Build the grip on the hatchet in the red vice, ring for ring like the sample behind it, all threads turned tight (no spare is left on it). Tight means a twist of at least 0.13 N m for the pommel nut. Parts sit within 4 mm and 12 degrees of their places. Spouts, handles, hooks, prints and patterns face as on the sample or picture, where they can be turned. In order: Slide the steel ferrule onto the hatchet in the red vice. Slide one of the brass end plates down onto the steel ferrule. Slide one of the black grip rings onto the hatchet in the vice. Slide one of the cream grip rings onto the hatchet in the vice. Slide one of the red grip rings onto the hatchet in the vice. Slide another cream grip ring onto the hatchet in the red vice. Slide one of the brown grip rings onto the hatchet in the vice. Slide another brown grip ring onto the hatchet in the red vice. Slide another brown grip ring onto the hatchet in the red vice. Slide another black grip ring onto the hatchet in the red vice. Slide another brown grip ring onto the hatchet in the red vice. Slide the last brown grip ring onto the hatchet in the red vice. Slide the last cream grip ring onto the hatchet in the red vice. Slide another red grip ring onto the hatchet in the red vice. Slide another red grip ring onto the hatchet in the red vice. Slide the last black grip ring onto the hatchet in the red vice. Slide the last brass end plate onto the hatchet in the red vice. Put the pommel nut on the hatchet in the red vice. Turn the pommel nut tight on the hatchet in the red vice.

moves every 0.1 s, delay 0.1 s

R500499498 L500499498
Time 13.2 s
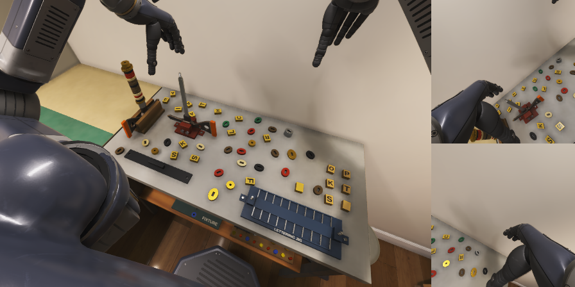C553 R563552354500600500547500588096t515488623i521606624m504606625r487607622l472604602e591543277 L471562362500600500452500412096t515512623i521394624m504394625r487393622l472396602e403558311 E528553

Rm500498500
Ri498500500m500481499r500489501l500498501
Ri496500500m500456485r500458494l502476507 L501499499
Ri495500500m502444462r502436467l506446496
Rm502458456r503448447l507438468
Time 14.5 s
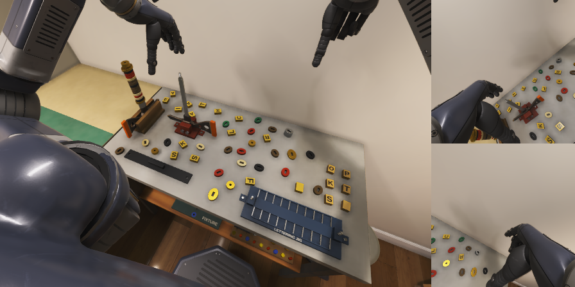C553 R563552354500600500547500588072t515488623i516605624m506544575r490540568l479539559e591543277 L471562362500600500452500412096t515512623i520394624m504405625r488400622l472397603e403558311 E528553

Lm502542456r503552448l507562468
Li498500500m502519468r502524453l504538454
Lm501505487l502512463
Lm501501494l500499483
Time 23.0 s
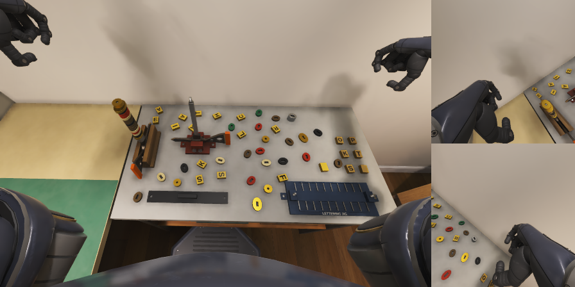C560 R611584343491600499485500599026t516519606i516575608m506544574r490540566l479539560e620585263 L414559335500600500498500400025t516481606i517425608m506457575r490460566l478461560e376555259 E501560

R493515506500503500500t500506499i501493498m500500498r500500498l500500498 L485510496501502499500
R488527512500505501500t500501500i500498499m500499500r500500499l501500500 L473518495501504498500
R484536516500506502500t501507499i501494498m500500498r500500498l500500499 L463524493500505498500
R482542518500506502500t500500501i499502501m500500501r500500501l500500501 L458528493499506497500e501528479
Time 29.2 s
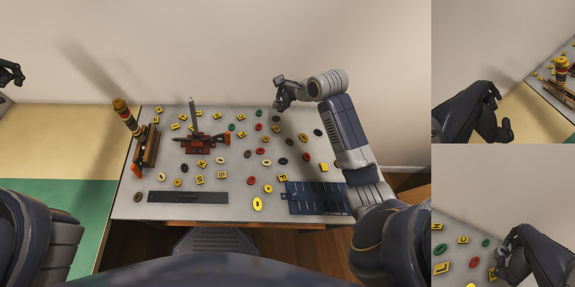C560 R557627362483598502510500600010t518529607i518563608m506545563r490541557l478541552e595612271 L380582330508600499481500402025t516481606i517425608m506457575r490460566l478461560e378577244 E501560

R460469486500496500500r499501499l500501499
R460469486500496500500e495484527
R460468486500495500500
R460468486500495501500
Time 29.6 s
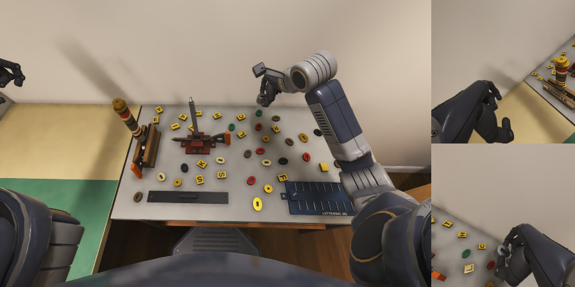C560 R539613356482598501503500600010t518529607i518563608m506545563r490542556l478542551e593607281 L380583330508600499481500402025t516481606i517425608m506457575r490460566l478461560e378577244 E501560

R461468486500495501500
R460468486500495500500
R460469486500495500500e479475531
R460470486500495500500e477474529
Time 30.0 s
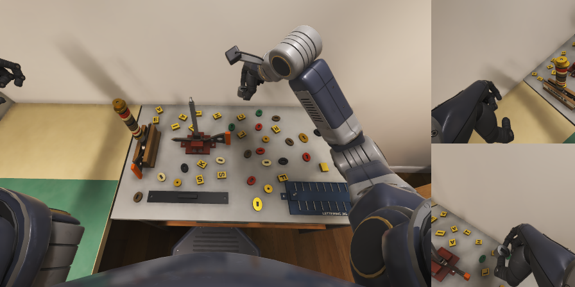C560 R521600350482598500496500600010t518529607i518563608m506545563r490542556l478542551e586599295 L380583330508600499481500402025t516481606i517425608m506457575r490460566l478461560e378577244 E501560

R460471485500495500500e473474527
R458477485500495501500
R456486485500496501500
R462494486500496500500
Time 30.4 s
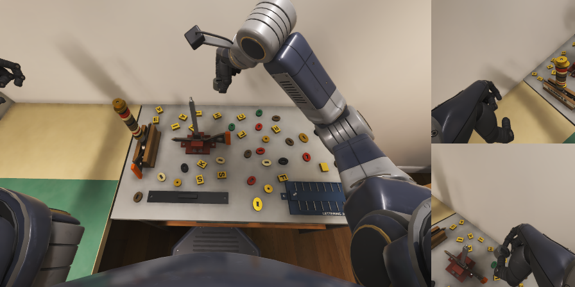C560 R503588344482598498488499599010t518529607i518563608m506545563r490542556l478542551e574588306 L380582330508600499481500402025t516481606i517425608m506457575r490460566l478461560e378577244 E501560

R474499490500497500500 L501499499
R487501494
R496500497
hold
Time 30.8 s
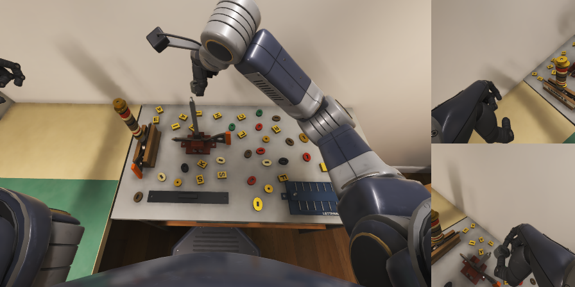C560 R490587340483598497484500599010t518529607i518563608m506545563r490542556l478542551e565585310 L380583330508600499481500402025t516481606i517425608m506457575r490460566l478461560e378577244 E501560

R501499499
hold
hold
R496502499500502501500
R491505498500503501500
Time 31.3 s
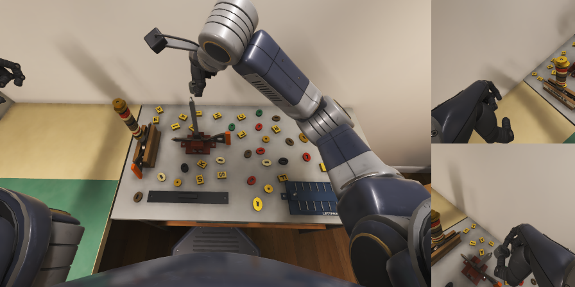C560 R490587340482598497484500599010t518529607i518563608m506545563r490542556l478542551e564585310 L380582330508600499481500402025t516481606i517425608m506457575r490460566l478461560e378577244 E501560

R492506498500503500500
R495506499500503500500
R498506499500503501500e500501499
R500506499
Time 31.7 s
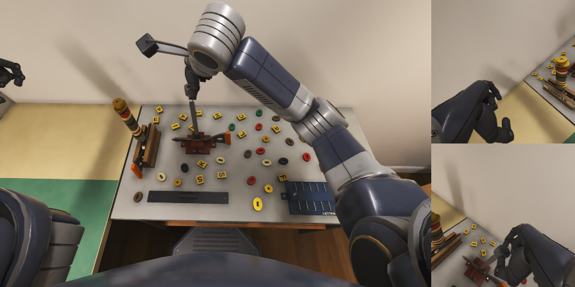C560 R486589340482598498489500599010t518529607i518563608m506545563r490542556l478542551e562586310 L380583330508600499481500402025t516481606i517425608m506457575r490460566l478461560e378577244 E501560

R501508498
R501509498
R501509499
R501510499
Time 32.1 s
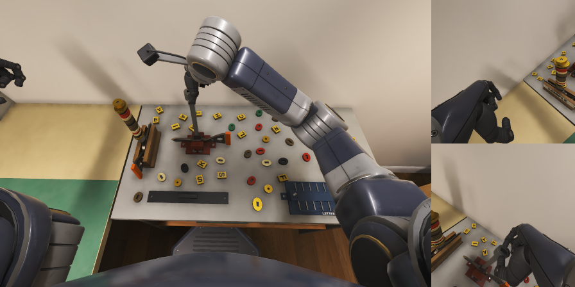C560 R485593340481598498490500600010t518529607i518563608m506545563r490542556l478542551e562588309 L380583330508600499481500402025t516481606i517425608m506457575r490460566l478461560e378577244 E501560

R501511499500500503500
R502514499499500506500
R502523500498500510500
R502526500499500514500
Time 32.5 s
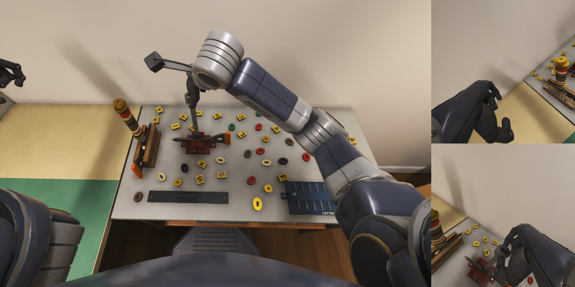C560 R485598340477597498490500600010t518529607i518563608m506545563r490542556l478542551e565593306 L380583330508600499481500402025t516481606i517425608m506457575r490460566l478461560e378577244 E501560

R502530499499500512500e517531473
R501535499499500507500
R501539499
R501541499
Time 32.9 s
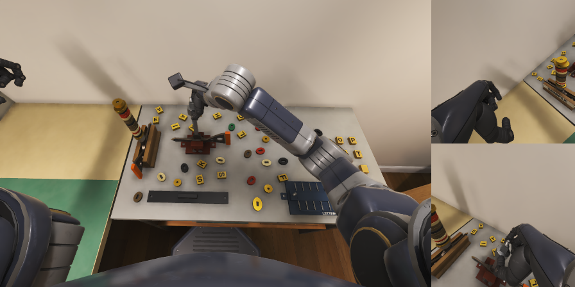C560 R485612340462592496490500600010t518529607i518563608m506545563r490542556l478542551e571607294 L380583330508600499481500402025t516481606i517425608m506457575r490460566l478461560e378577244 E501560

R501541499e505518477
R501540499e504516478
R501535499e502513481
R501528499e501510485
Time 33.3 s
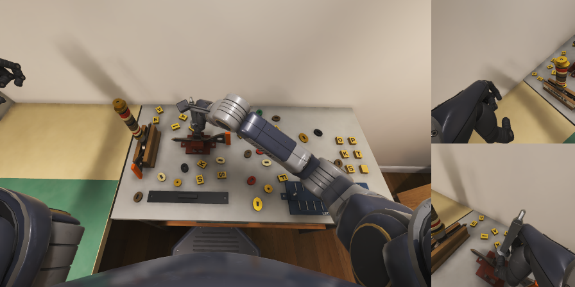C560 R485630340461592496490500600010t518529607i518563608m506545563r490542556l478542551e573615284 L380583330508600499481500402025t516481606i517425608m506457575r490460566l478461560e378577244 E501560

R501519499e501506490
R501511499e500504494
R501504499e500502498
R501501499
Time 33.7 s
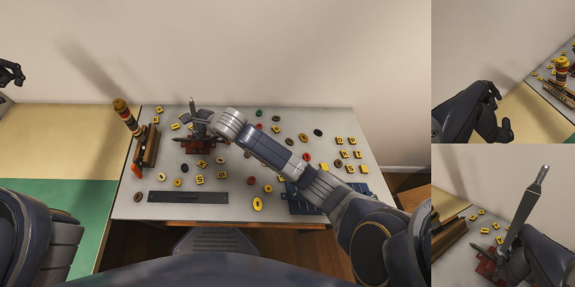C560 R485639340461592496490500600010t518529607i518563608m506545563r490542556l478542551e573619279 L380583330508600499481500402025t516481606i517425608m506457575r490460566l478461560e378577244 E501560

hold
hold
R502501499t500505498i501494498
R505501500t499500500i500499500
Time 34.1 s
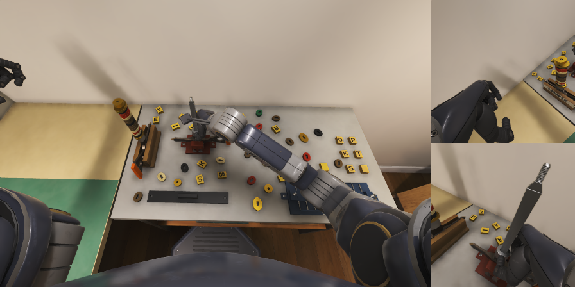C560 R485639340461592496490500600010t518529607i518563608m506545563r490542556l478542551e573619279 L380582330508600499481500402025t516481606i517425608m506457575r490460566l478461560e378577244 E501560

R513500501500500500500t500498500i500501500
R523498501500499500500t499497500i499503500
R532492500500492499500t499496500i499504500e521498490
R535487497500486498500t499491500i499511499m500499504r500500503l500499503e527493494
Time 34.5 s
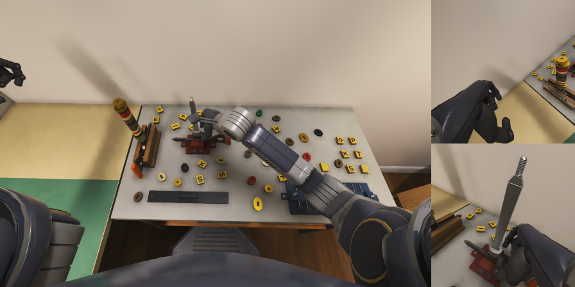C560 R492639340461592495488500599013t518527607i518565608m506545563r490542556l478542551e576620276 L380583330508600499481500402025t516481606i517425608m506457575r490460566l478461560e378577244 E501560

R531486488501483498500t498491501i499511499m500498507r500499504e526493492
R525488479501481498500t498494499m500498508r501497504l501498506
R521489473501481497500t499498499m500500506r500499505l500499503
R520490470501482497500m500501504l500500503
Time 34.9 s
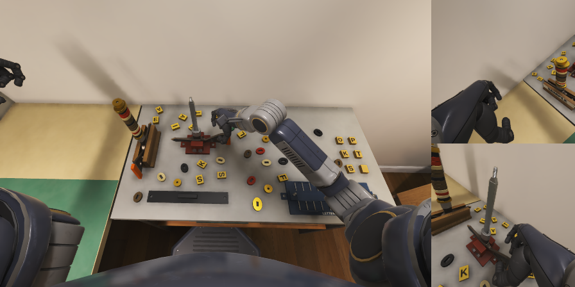C560 R504634334467594487463499593027t516518607i516576607m506543570r490540560l478540555e587617271 L380582330508600499481500402025t516481606i517425608m506457575r490460566l478461560e378577244 E501560

R520492469501482498500m500501503r500500504l500500502
R521493469501481498500r500500502
R521495469501481498500r500500502e518493486
R520498470501481498500r500500502l501500501
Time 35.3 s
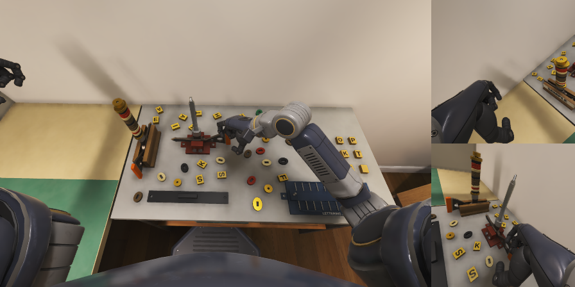C560 R513630320475595482438499579027t516518606i516577607m506544574r490540564l478540558e594616263 L380582330508600499481500402025t516481606i517425608m506457575r490460566l478461560e378577244 E501560

R519501470501481498500
R519504470501482498500
R520507470502482498500l500499501
R520509470502481498500
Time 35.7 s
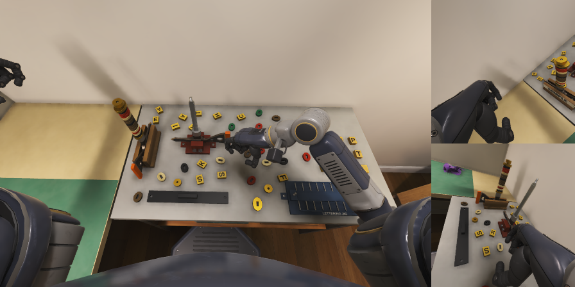C560 R521631307483596478419499559027t516518606i516577607m506544574r490540566l479540559e600615254 L380582330508600499481500402025t516481606i517425608m506457575r490460566l478461560e378577244 E501560

R519512471502481498500
R518514472502482499500
R518516473502482499500
R517518474502481499500e511489482
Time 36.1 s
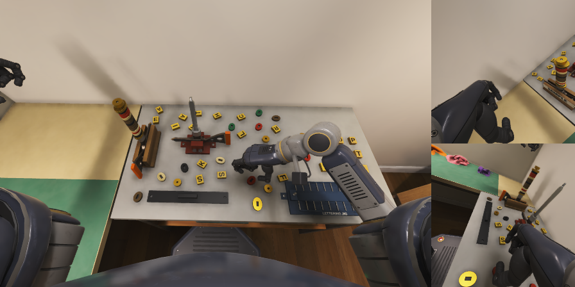C560 R530637294491597478406499534027t516518606i516577607m506544574r490540566l478539559e604613244 L380582330508600499481500402025t516481606i517425608m506457575r490460566l478461560e378577244 E501560

R515520476502481499500e511489486
R513522479502482499500
R511524484503482500500
R508525489503483500500
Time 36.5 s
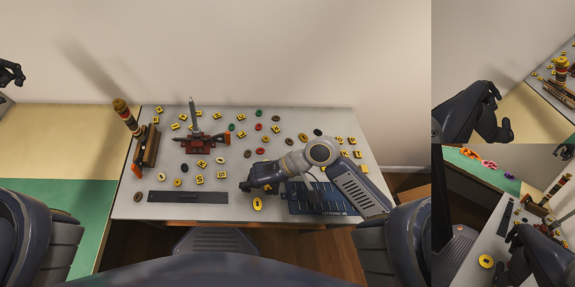C560 R536647285499598480400500506027t516518606i516577607m506544574r490540566l478539559e608609237 L380583330508600499481500402025t516481606i517425608m506457575r490460566l478461560e378577244 E501560

R504520493502488500500
R502514497501492500500
R501507499
R500503499500498500500
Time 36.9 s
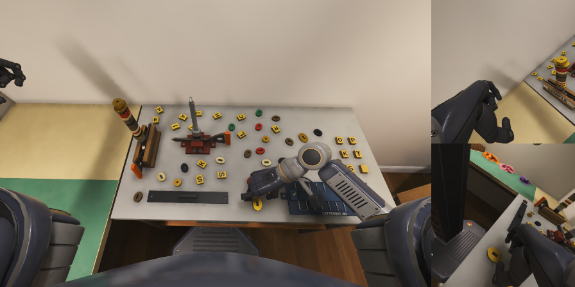C560 R538655283502598483401500489027t516518606i516577607m506544574r490540566l478539559e609608237 L380583330508600499481500402025t516481606i517425608m506457575r490460566l478461560e378577244 E501560

hold
hold
hold
R501506497
R502514494
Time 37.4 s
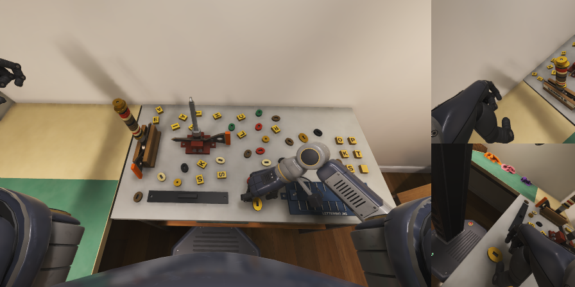C560 R537655283502598483401500488027t516518606i516577607m506544574r490540566l478539559e609608238 L380583330508600499481500402025t516481606i517425608m506457575r490460566l478461560e378577244 E501560

R502517494
R501517496500501500500
R501513497
R501509499
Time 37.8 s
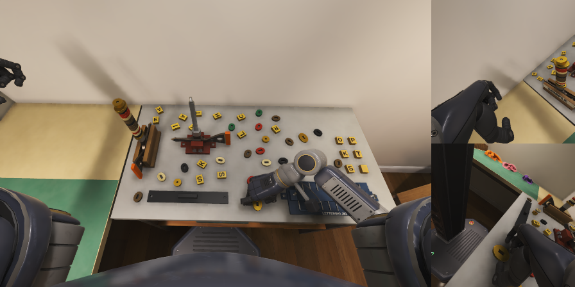C560 R538662281502598482401500489027t516518606i516577607m506544574r490540566l478539559e608608235 L380583330508600499481500402025t516481606i517425608m506457575r490460566l478461560e378577244 E501560

hold
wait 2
R501501499
R501503499
hold
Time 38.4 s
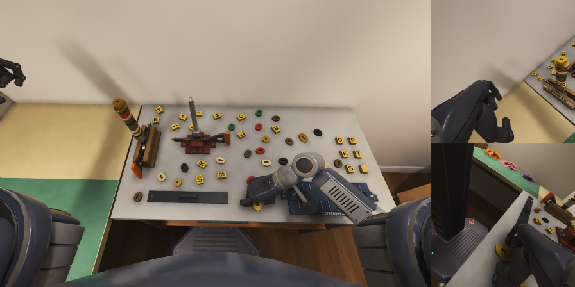C560 R538664281502598483401500489027t516518606i516577607m506544574r490540566l478539559e608609235 L380583330508600499481500402025t516481606i517425608m506457575r490460566l478461560e378577244 E501560

hold
R500502499
R500501499
Rt500499501
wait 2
R501501499t500505500i500495500
hold
Ri500495500
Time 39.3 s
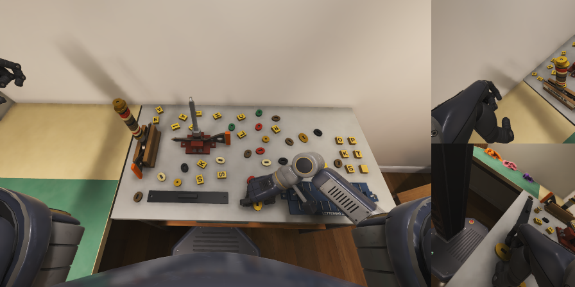C560 R538664281502598483401500489027t516518607i516576607m506544574r490540566l478539559e608608235 L380583330508600499481500402025t516481606i517425608m506457575r490460566l478461560e378577244 E501560

Rt500503500i500495500
Ri500495500
Rt500500501i501495500
Rt500496500i501495500
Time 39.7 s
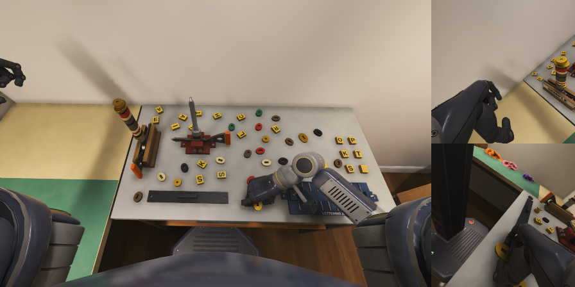C560 R538664281502598483401500489019t517522606i517569607m506544574r490540566l478539559e608608235 L380583330508600499481500402025t516481606i517425608m506457575r490460566l478461560e378577244 E501560

Ri500498500
Rt500504499i500498499r500500499
Rt501509498i501495497m500500497r500500497l501500498
Rt501512497i502492496
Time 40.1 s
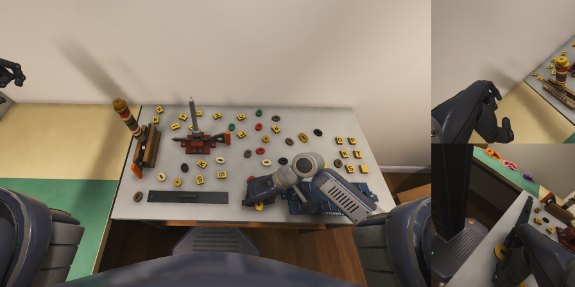C560 R538664281502598483401500489019t517520606i517565607m506544574r490540566l478539559e608609235 L380583330508600499481500402025t516481606i517425608m506457575r490460566l478461560e378577244 E501560

Rm500500497r500500497l501501497
R500497499t500510498i501490496m500500497r500500497
R500491499m500500497r500500497l501500498
R500482500500502500500t500506498i501492497m500500497r500500497l500500498
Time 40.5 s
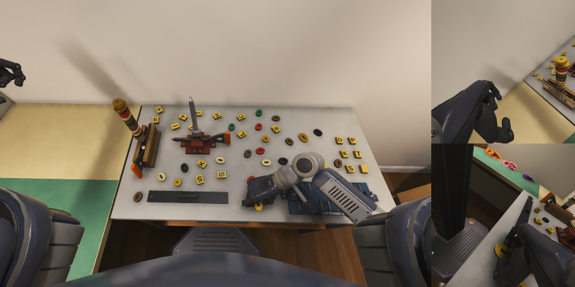C560 R538664281502598482401500489015t517525606i518566607m506544570r490540563l479540556e608608235 L380583330508600499481500402025t516481606i517425608m506457575r490460566l478461560e378577244 E501560

R499472502500506500500t500503498i501494498m500500497r500500497l500500498
R494465507500512500500m500500497l500500498
R488463514500516500500t500504498i501493497m500500497r500501497l500501498
R483465520500518500500t500505497i501492496m500500497l500501498
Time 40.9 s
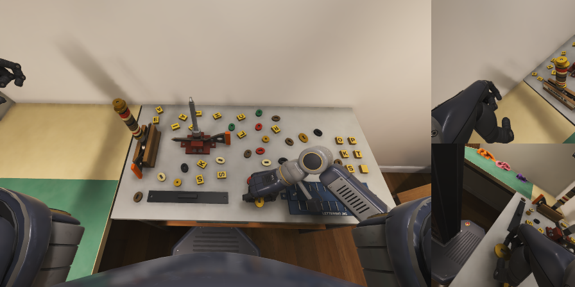C560 R537653282500598483400500499015t517525607i517566608m506544566r490540559l479540554e609608235 L380583330508600499481500402025t516481606i517425608m506457575r490460566l478461560e378577244 E501560

R481468523500518500500t501507497i502491496m500501498l500501498e487514518
R481469524500518500500i502490496m500501498r500501499
R481469523500519500500t501509496i502489495l500501499
R481469523501519500500r499501499
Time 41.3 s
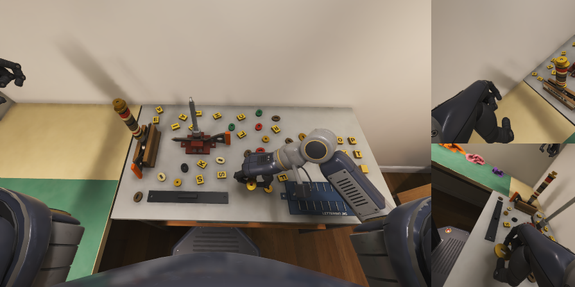C560 R529638293496598483403501526015t517525607i518566608m506545563r490541557l478541552e604613242 L380583330508600499481500402025t516481606i517425608m506457575r490460566l478461560e378577244 E501560

R481469523501518500500r499501499
R481469523500518501500r499501499
R482469523500519501500
R482469523500519500500
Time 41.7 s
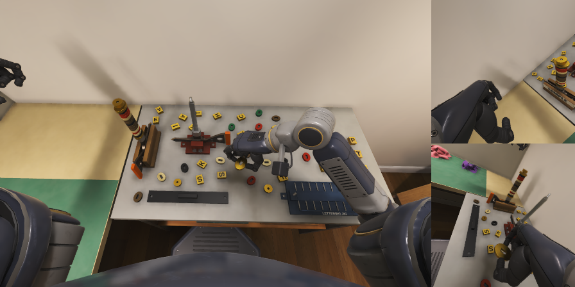C560 R520624303491598485414500552016t517525607i517566608m506545563r490542556l478542551e600614259 L380583330508600499481500402025t516481606i517425608m506457575r490460566l478461560e378577244 E501560

R481468523500519500500
R481469523500519500500e489476550
R481469523501518500500e485473548
R481469523501518501500e480472545
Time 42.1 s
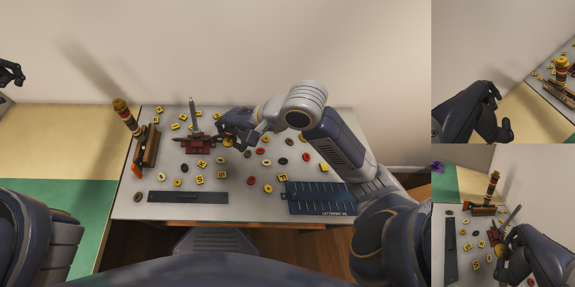C560 R511611314488599488433501574016t517525607i517566608m506545563r490542556l478542551e596606280 L380583330508600499481500402025t516481606i517425608m506457575r490460566l478461560e378577244 E501560

R481468522500519501500
R481471523500519500500
R480475524500519500500
R478482526501518500500
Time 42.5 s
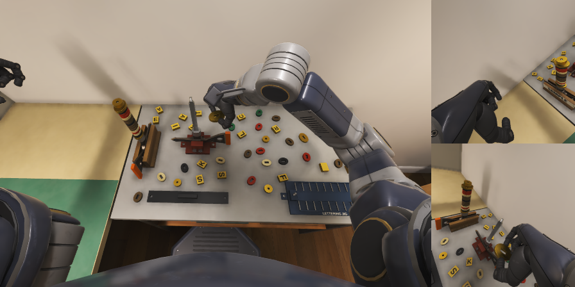C560 R502597325485599492456501590016t517525607i517566608m506545563r490542556l478542551e585592299 L380582330508600499481500402025t516481606i517425608m506457575r490460566l478461560e378577244 E501560

R477490527501518500500
R481496524501515501500
R487500516501510501500
R494501509500506500500
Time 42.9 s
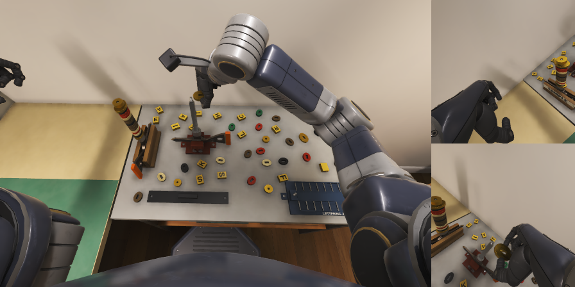C560 R492592337483599497481500598016t517525607i517566608m506545563r490542556l478542551e573584308 L380583330508600499481500402025t516481606i517425608m506457575r490460566l478461560e378577244 E501560

R498501503
R500500500
hold
R501499499
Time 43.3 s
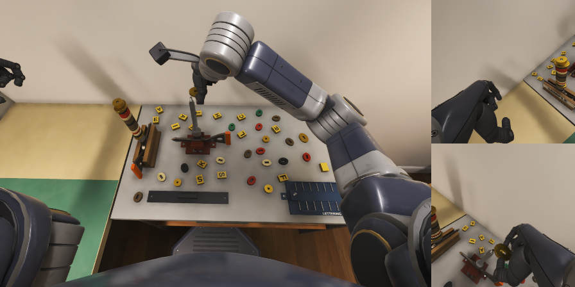C560 R490592340483599497486500599016t517525607i517566608m506545563r490542556l478542551e570583310 L380582330508600499481500402025t516481606i517425608m506457575r490460566l478461560e378577244 E501560

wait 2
R496501498501501500500e497497502
R492502498501503500500e493496503
R491502498
R493502498500502500500
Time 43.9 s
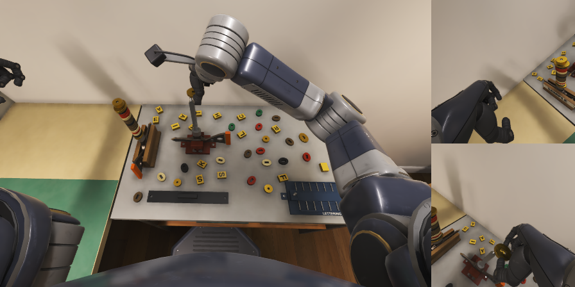C560 R488593340483599498488500599016t517525607i517566608m506545563r490542556l478542551e568582310 L380582330508600499481500402025t516481606i517425608m506457575r490460566l478461560e378577244 E501560

R496502498
R498502498500502501500
R499502498
R500503499
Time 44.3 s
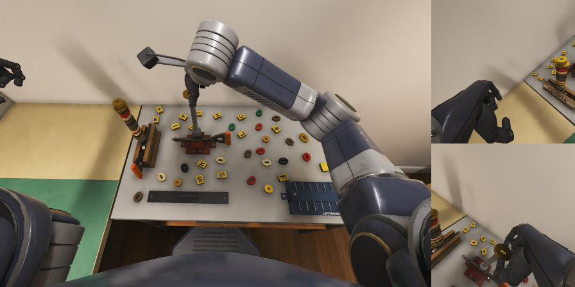C560 R486594340483598499491500600016t517525607i517566608m506545563r490542556l478542551e566583311 L380583330508600499481500402025t516481606i517425608m506457575r490460566l478461560e378577244 E501560

R501506499
R501509499
R501509499500500500500t500509496i502489496r500501500
R501509499
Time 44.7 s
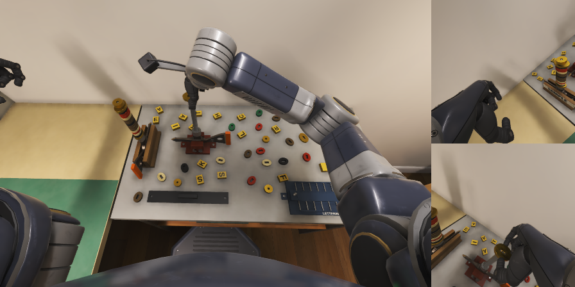C560 R485597339483598499491500600016t517525607i517566608m506545563r490542556l478542551e566585310 L380582330508600499481500402025t516481606i517425608m506457575r490460566l478461560e378577244 E501560

R502511499500500503500
R502515499499500508500
R502521499499500513500
R503525499499500515500e522533474
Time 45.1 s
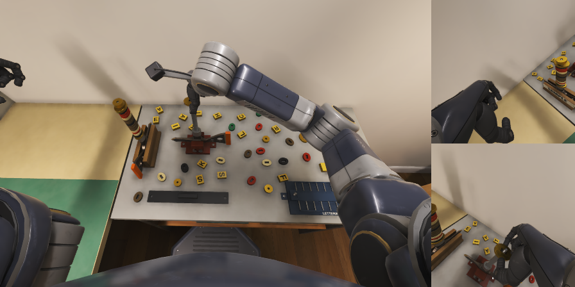C560 R485603340477597498491500600015t517525607i518566608m506545563r490543556l478542551e569590307 L380583330508600499481500402025t516481606i517425608m506457575r490460566l478461560e378577244 E501560

R502532499499500512500e518530473
R502538499499500506500e512526475
R501542499500500502500e507523477
R501542499e504520479
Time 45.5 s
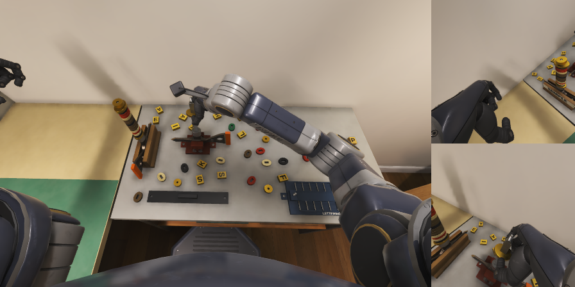C560 R485617339461592496491500600015t517525607i518566608m506545563r490543556l478542551e576604295 L380583330508600499481500402025t516481606i517425608m506457575r490460566l478461560e378577244 E501560

R501538499e503517482
R501531499e502513485
R501521499e501508490
R501512499
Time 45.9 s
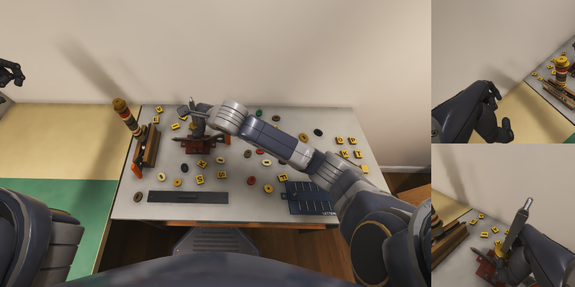C560 R485633339461592496491500600015t517525607i518566608m506545563r490543556l478542551e578611287 L380582330508600499481500402025t516481606i517425608m506457575r490460566l478461560e378577244 E501560

R501505499
hold
R502500499
hold
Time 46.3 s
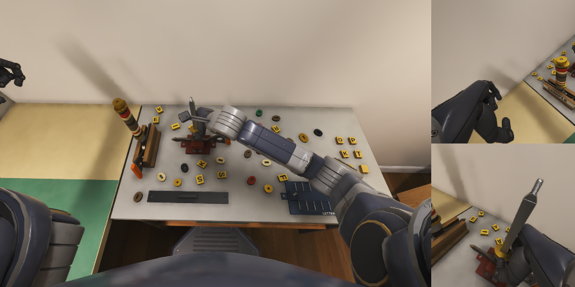C560 R485637339461592497491500600015t517525607i518566608m506545563r490543556l478542551e578612286 L380583330508600499481500402025t516481606i517425608m506457575r490460566l478461560e378577244 E501560

Rt500506497i501492497
R502500500t500502499i501497499
R505500500t500499500i500501500
R513499500t500497500i500502500
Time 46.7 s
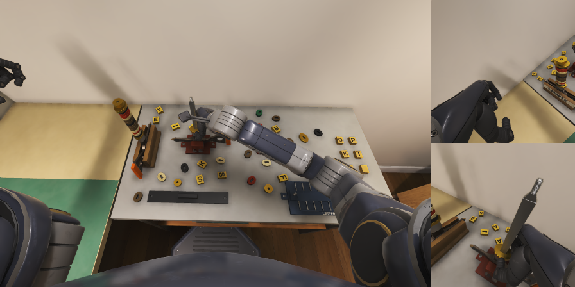C560 R485637340461592497491500600015t517525607i518567608m506545563r490543556l478542551e578612285 L380583330508600499481500402025t516481606i517425608m506457575r490460566l478461560e378577244 E501560

R522497500t498496501i499503500
R531492496500499499500t498495500i499504500
R536490489500497497500t498491502i498511500m500499505r500498503l501498502e525498484
R529497473500496496500t500493500m500499506r500497504l501497503e522502478
